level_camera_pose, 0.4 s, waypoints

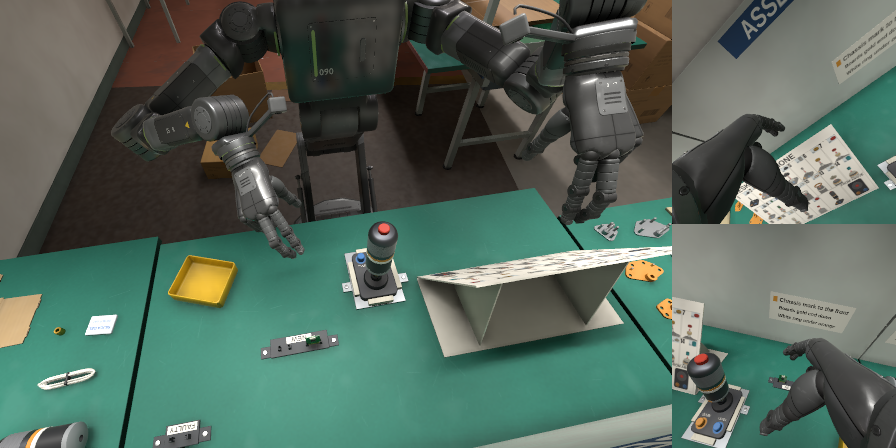R -86 475 348, 49 87 -6, 6 -10 -99, 96, tips 15 -12 123, 24 105 124, 6 106 125, -10 40 66, -21 39 60. L 289 332 310, 0 100 0, -16 0 99, 96, tips 15 12 123, 24 -105 124, 6 -106 125, -10 -40 66, -21 -39 60. Base. Camera 734, -2 81 59, 100 2 0
R479619337549587494506490401096t500500500i500500500m500500500r500500500l500500500 L572583327500600500484500599096t500500500i500500500m500500500r500500500l500500500 B500500500

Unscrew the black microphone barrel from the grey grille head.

R479620339553585500500500400096m499500500
